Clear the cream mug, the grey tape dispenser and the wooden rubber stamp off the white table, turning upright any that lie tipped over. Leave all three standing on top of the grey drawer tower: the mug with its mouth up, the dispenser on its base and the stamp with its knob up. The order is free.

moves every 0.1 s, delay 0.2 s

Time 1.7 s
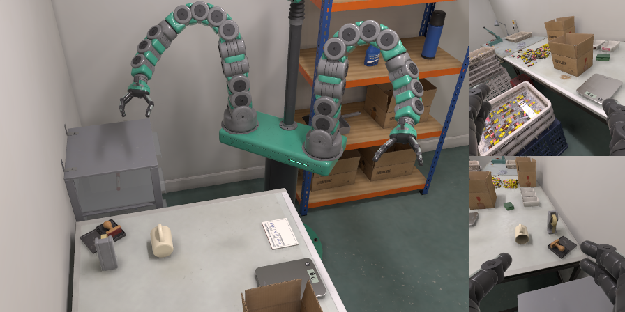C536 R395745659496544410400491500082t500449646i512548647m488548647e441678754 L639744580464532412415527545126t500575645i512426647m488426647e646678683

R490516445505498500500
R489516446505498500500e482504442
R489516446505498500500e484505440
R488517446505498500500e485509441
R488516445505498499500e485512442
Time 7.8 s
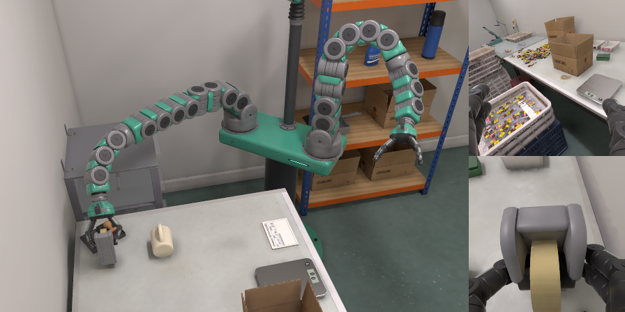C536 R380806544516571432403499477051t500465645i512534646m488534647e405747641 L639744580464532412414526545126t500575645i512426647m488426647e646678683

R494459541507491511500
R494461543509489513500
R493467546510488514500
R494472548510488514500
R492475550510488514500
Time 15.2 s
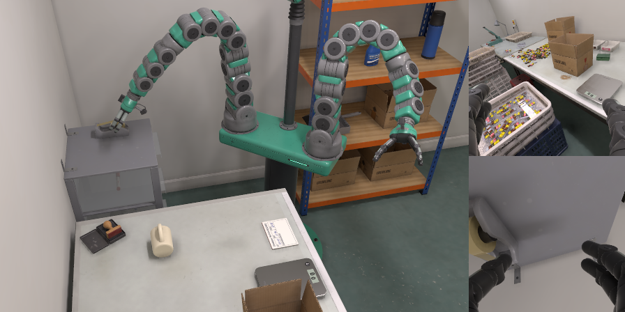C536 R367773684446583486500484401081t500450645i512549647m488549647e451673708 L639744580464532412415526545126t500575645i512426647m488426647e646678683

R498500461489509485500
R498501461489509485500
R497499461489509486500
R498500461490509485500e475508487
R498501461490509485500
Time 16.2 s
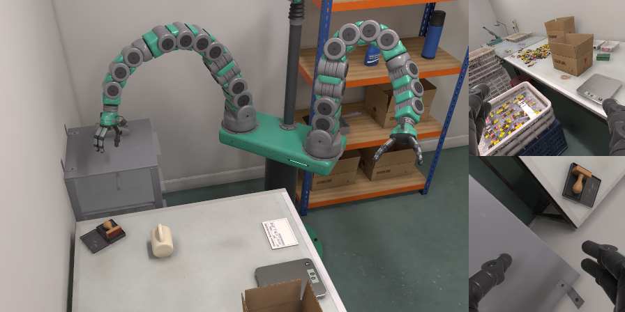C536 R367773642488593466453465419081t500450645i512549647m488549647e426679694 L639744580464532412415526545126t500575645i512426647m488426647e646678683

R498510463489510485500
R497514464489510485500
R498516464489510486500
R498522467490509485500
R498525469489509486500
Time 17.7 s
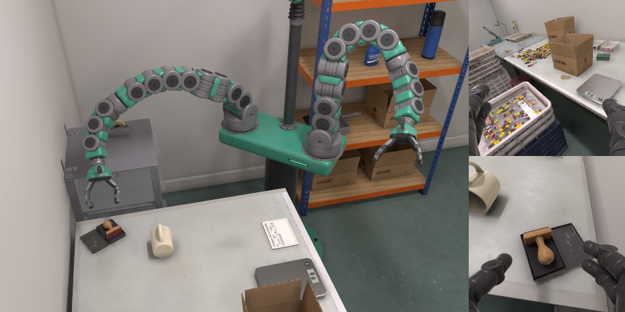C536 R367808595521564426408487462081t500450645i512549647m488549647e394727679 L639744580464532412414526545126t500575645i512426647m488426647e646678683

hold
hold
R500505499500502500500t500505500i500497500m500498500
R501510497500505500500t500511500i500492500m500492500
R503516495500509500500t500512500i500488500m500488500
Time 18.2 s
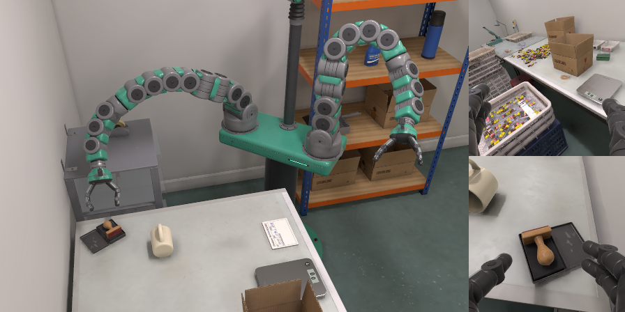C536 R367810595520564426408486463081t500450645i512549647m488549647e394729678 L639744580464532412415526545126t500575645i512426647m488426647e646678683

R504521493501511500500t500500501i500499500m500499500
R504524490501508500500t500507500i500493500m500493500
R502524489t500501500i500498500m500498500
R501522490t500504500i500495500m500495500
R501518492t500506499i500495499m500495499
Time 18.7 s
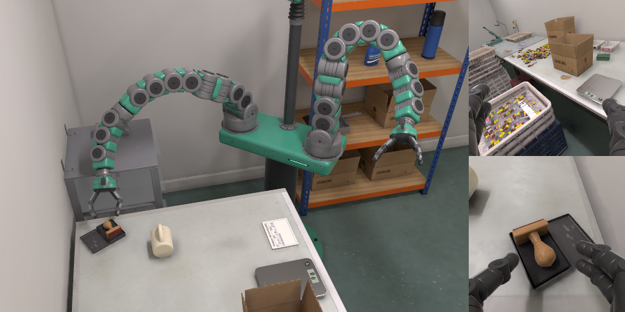C536 R368820591511564424404487475063t500460646i512540647m488540647e397732676 L639744580464532412415527545126t500575645i512426647m488426647e646678683

R501512494t500516497i500488498m500488498
R500507496t500503500i500498500m500498500
R500503498t500495501i500502501m500502501
Ri500505501m500505501
hold
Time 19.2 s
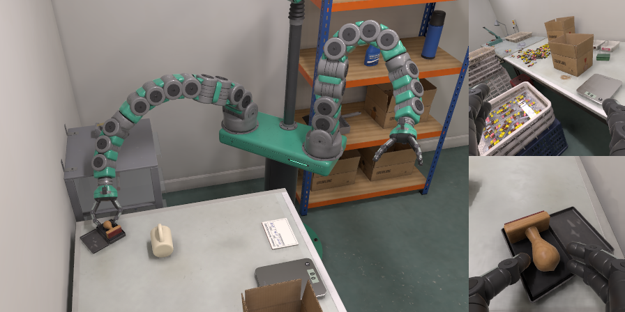C536 R369827588511565424404487476044t500471644i512532646m488532646e397740671 L639744580464532412415526545126t500575645i512426647m488426647e646678683

Rt500498500
Rt500503500i500497500m500497500
Rt500509500i500491500m500491500
Rt500512500i500488500m500488500
Rt500512500i500488500m500488500
Rt500513500i500488500m500487500
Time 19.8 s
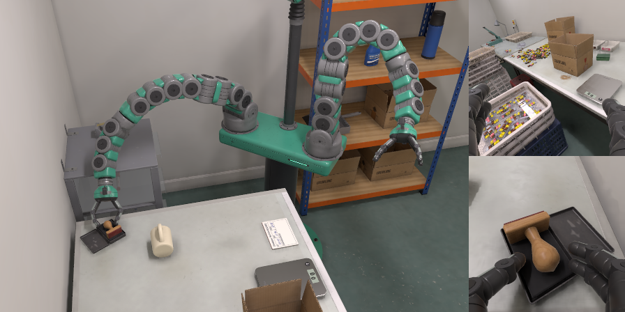C536 R369827587510565424404487476046t500468646i512531647m488531647e397740671 L639744580464532412415526545126t500575645i512426647m488426647e646678683

Rt500503500i500498500m500498500
Rt500505499i500496499m500496499
Rt500508497i500493498m500493498
Rt500513495i500490497m500490497
Rt500511496
Rt500512496i500491497m500491497
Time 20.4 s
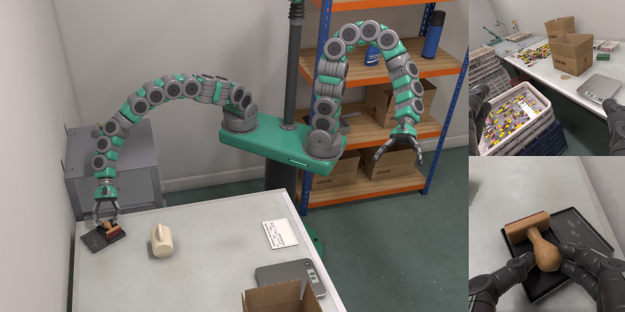C536 R369827587510565424404487476023t500480645i512520646m488520647e397740671 L639744580464532412415526545126t500575645i512426647m488426647e646678683

hold
hold
R500491500
R499481501
R499468504501500501500
R499459508502500503500
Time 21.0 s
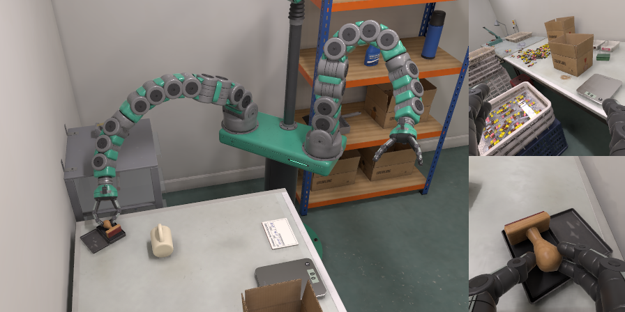C536 R369825587510565424404487476022t500481645i512520646m488520646e398739671 L639744580464532412414526545126t500575645i512426647m488426647e646678683

R500453513506500507500
R501452516511500510500
R501454519514499512500
R499456521515499514500
R499460524515500514500
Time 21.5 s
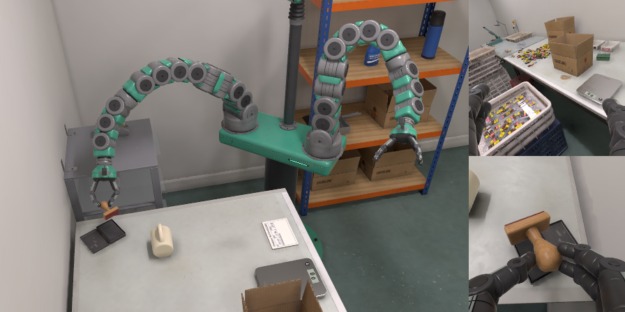C536 R369803593502573432406478474022t500481645i512520646m488520646e404718676 L639744580464532412414527545126t500575645i512426647m488426647e646678683

R499463528515500514500e540458494
R499470533515500513500
R499475537516500513500
R499480539516500513500
R498483542515500514500
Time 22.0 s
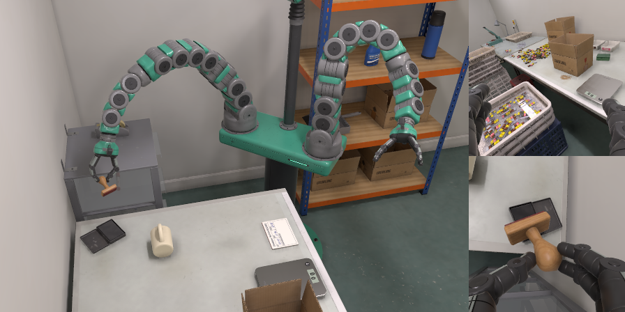C536 R367784609481586452413463467022t500481645i512520646m488520646e422694675 L639744580464532412414527545126t500575645i512426647m488426647e646678683

R498490544515500514500
R498493545516500514500
R498497545516500514500
R498499546516500514500
R498500546516500514500
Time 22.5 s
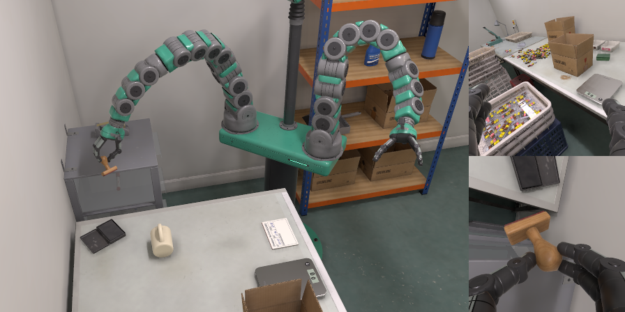C536 R365777631459588474425452456022t500481645i512520646m488520646e441684675 L639744580464532412414527545126t500575645i512426647m488426647e646678683

R498502546516501514500
R498502546515501514500
R497503545516500514500
R497505546516500514500
R498505546515501514500
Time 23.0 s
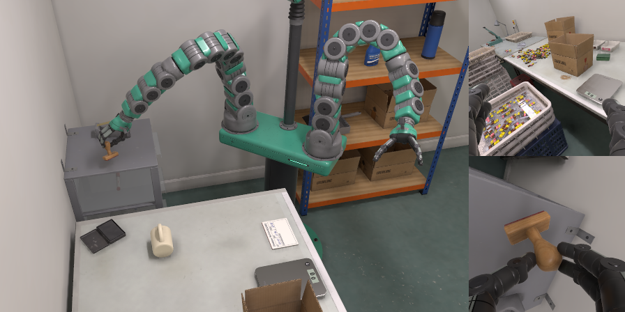C536 R364777656438578495437447443022t500481645i512520646m488520646e457686672 L639744580464531412414527545126t500575645i512426647m488426647e646678683

R498506545513501513500
R498508544511501510500
R498511535507501506500
R498515527504501503500
R499515515
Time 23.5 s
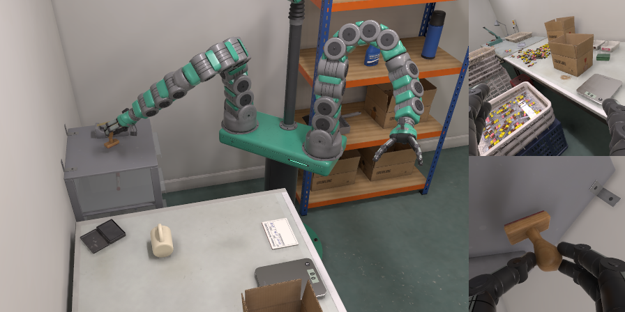C536 R362779679423563510449449431022t500481645i512520646m488520646e467698669 L639744580464531412415526545126t500575645i512426647m488426647e646678683

R500512506
R501508501
hold
hold
hold
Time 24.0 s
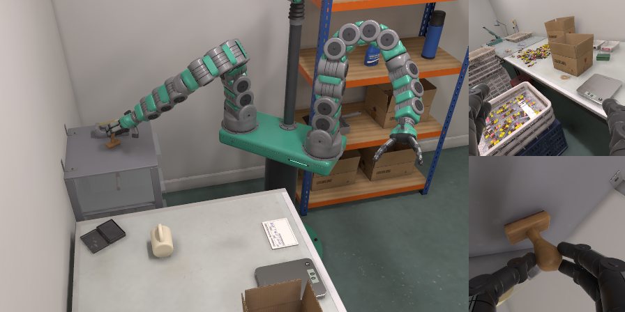C536 R361785685422562512449449430022t500481645i512520646m488520646e465703668 L639744580464532412414526545126t500575645i512426647m488426647e646678683

R500501500
R500503500
R500505500
R500506500
R500505500
R500505500
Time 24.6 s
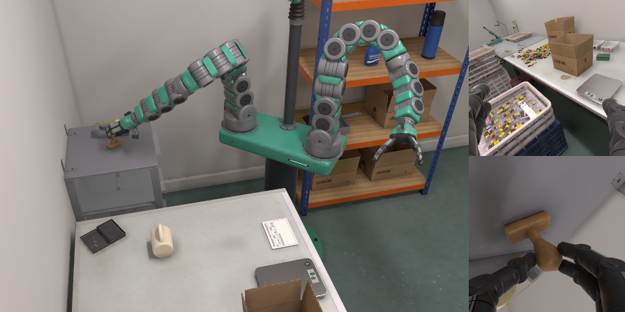C536 R361786685422562512449449430022t500481645i512520646m488520646e464704667 L639744580464532412415526545126t500575645i512426647m488426647e646678683

R500504500
R500500500
Rt500510496i500489497m500490497
hold
hold
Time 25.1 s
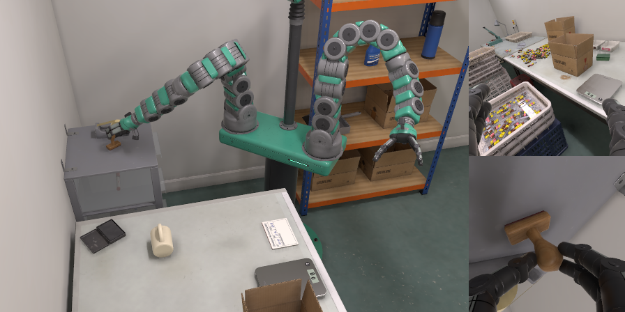C536 R361787685422562512449449430022t500481645i512520646m488520646e464705667 L639744580464532412415526545126t500575645i512426647m488426647e646678683

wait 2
Rt500509497i500491497m500492498
Rt500504499i500496499m500497499
Rt500499500i500501500m500501500
Rt500499500i500501500m500501500
Rt500498500i500502500m500502500
Rt500498500i500502500m500502500
Rt500495500i500504500m500504500
Rt500493500i500506500m500507500
Ri500504500m500505500
Rt500496500m500503500
hold
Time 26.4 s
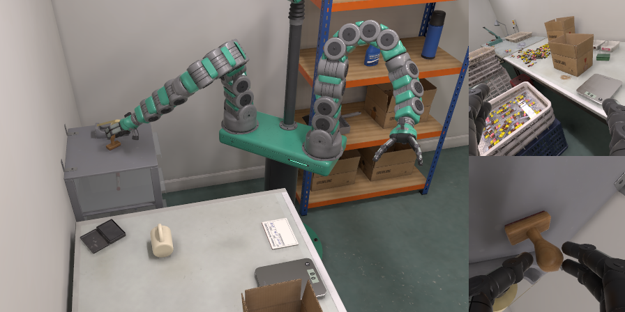C536 R361787685422562512449450430035t500474645i512526647m488527647e464704667 L639744580464532412415526545126t500575645i512426647m488426647e646678683

Rt500499500
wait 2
R505494500t500496500i500505500m500504500
R511486498t500490500i500510500m500509500
R519478492t500485500i500515500m500515500
R525474485t500482500i500518500m500518500
R529477473500500499500t500481500i500519500m500519500
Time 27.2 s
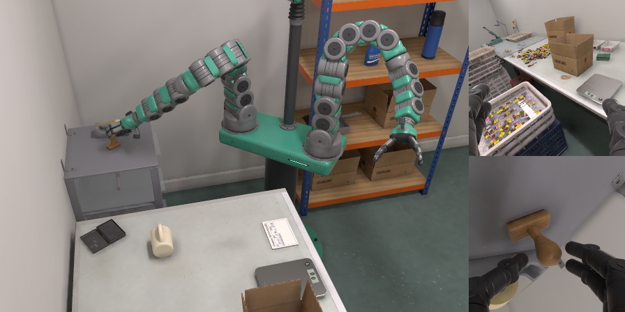C536 R364785684422562512449449430046t500468645i512531647m488531647e467702668 L639744580464532412414527545126t500575645i512426647m488426647e646678683

R531485464498501497500t500481500i500519500m500519500
R530492458495501493500t500486500i500514500m500514500
R527498458491502489500i500509499
R523501459488502487500
R520503460487501486500
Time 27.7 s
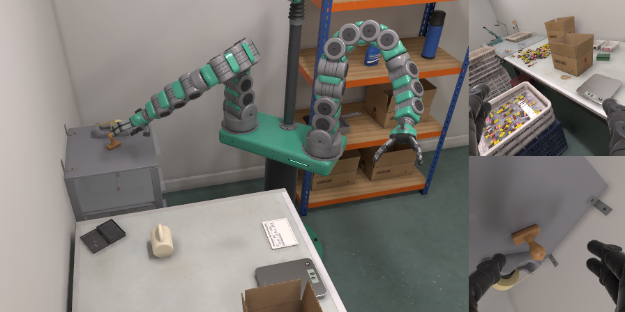C536 R378776670425565511446449432099t500441646i512557647m488557647e485697666 L639744580464532412414526545126t500575645i512426647m488426647e646678683

R518505462487501485500
R517505461487501484500
R517506462487502484500
R517507462486502485500
R517508462486501485500
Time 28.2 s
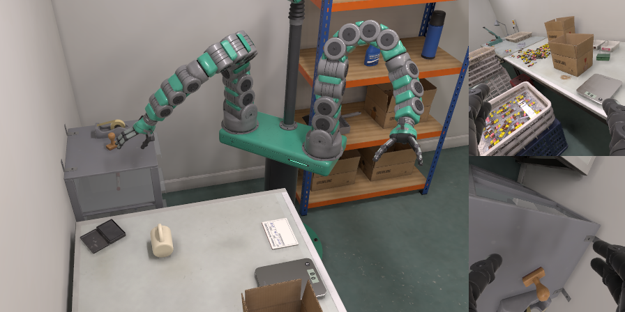C536 R390778650443582498432452445105t500438646i512561646m488560647e480687668 L639744580464532412415526545126t500575645i512426647m488426647e646678683

R518508462486501485500
R517508462486501485500
R517507462486502485500
R516507462486502485500
R517507462486501485500
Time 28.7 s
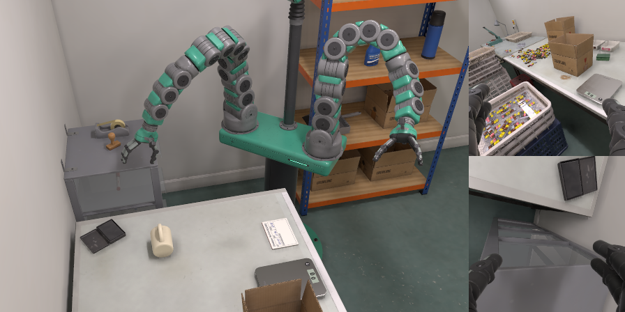C536 R400783630465592480419460457106t500438646i512561646m488560647e468681670 L639744580464532412415526545126t500575645i512426647m488426647e646678683

R517509462486501485500
R517509463486502485500
R517509463486502485500
R516510463486502485500
R516511463486502485500
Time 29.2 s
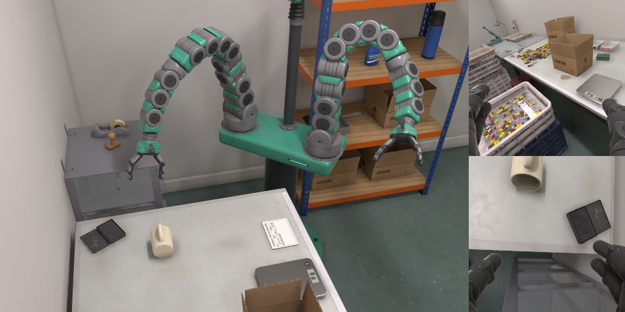C536 R409787610488591460409474468106t500438646i512561646m488560647e453683672 L639744580464532412415526545126t500575645i512426647m488426647e646678683

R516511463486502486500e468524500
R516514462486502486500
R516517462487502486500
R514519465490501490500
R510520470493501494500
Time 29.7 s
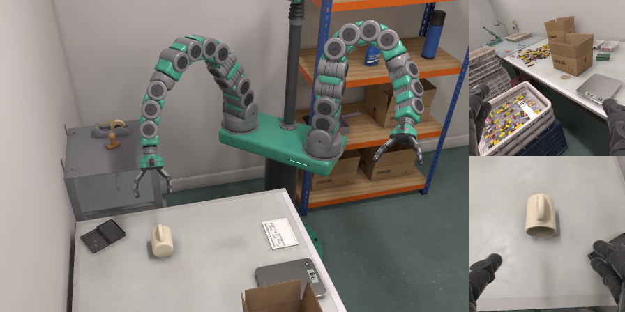C536 R419793591509580441404492475106t500438646i512561646m488560647e437693671 L639744580464532412415526545126t500575645i512426647m488426647e646678683

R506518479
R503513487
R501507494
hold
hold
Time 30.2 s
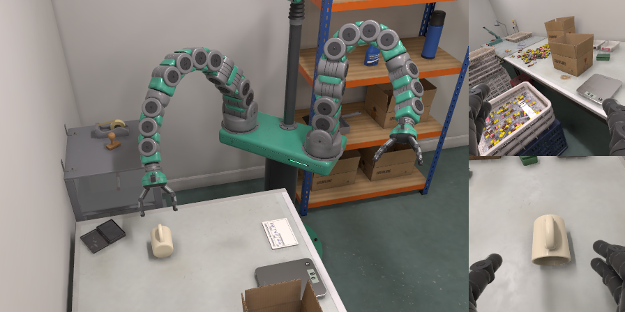C536 R424801577516572433403500476106t500438646i512561646m488560647e430706665 L639744580464532412415526545126t500575645i512426647m488426647e646678683

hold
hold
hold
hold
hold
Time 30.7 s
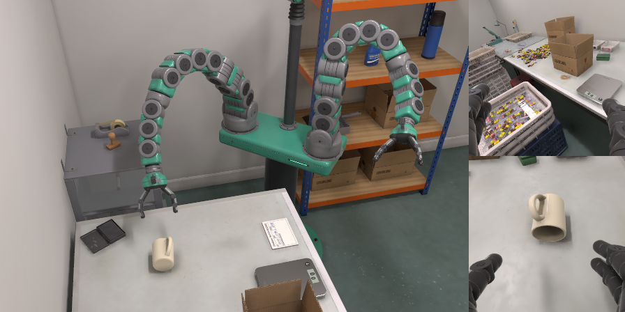C536 R424802577516572433403500477106t500438646i512561646m488560647e430707665 L639744580464532412415526545126t500575645i512426647m488426647e646678683

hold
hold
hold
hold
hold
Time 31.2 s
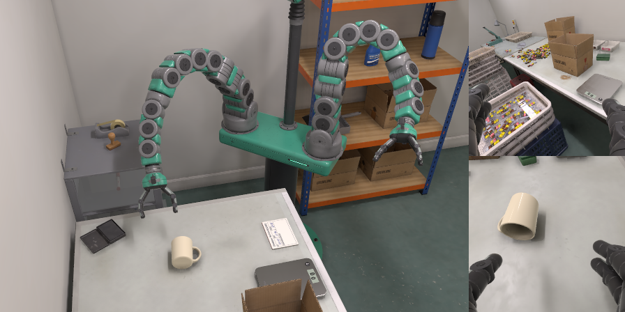C536 R424802577516572433403500477106t500438646i512561646m488560647e430707665 L639744580464532412415527545126t500575645i512426647m488426647e646678683

hold
R506498498
R513494495500501500500
R522490492500502500500
R529487489500503499500
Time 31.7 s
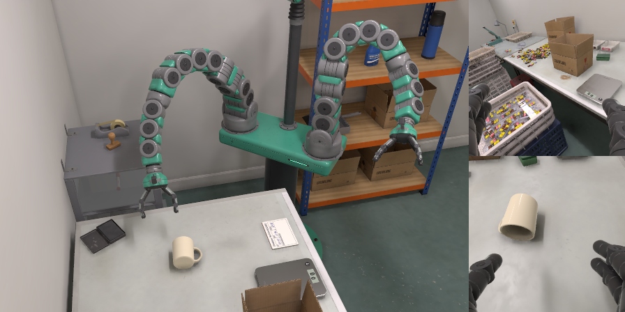C536 R426802576516572433403500477106t500438646i512561646m488560647e430707665 L639744580464532412414526545126t500575645i512426647m488426647e646678683

R535487484499504499500
R536491480499505500500
R531502480500504500500
R522511481500503500500
R510514486
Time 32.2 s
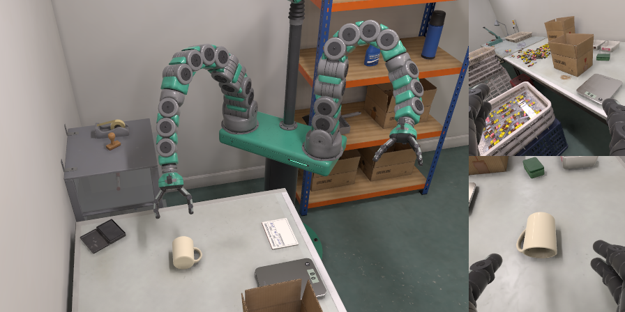C536 R442796568512571431401500483106t500438646i512561646m488560647e442702661 L639744580464532412414526545126t500575645i512426647m488426647e646678683

R504511491
R501506496
hold
hold
hold
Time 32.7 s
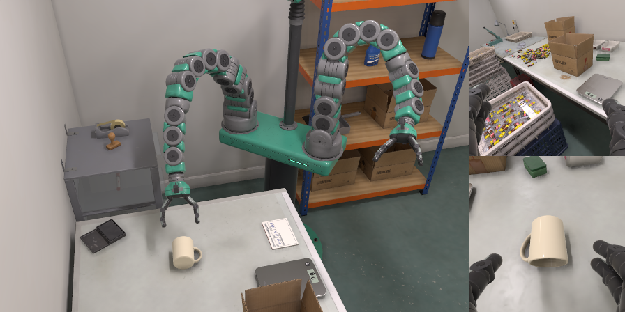C536 R446802563511572431401500485106t500438646i512561646m488560647e445707655 L639744580464532412415526545126t500575645i512426647m488426647e646678683

hold
R500504496
R500510492
R501518488
R502524484
R503529482500501500500
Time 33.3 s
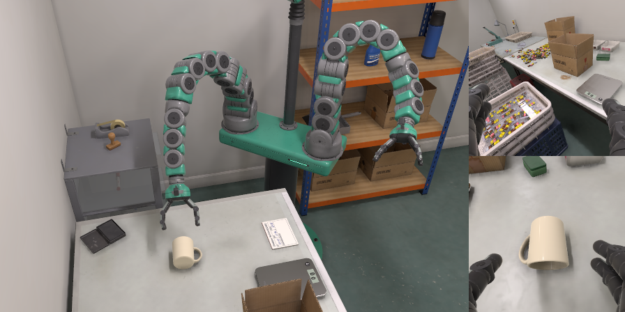C536 R446804561511572431401500485106t500438646i512561646m488560647e445708653 L639744580464532412414526545126t500575645i512426647m488426647e646678683

R503530482
R503527483500501501500
R502524485
R502520488
R501515491
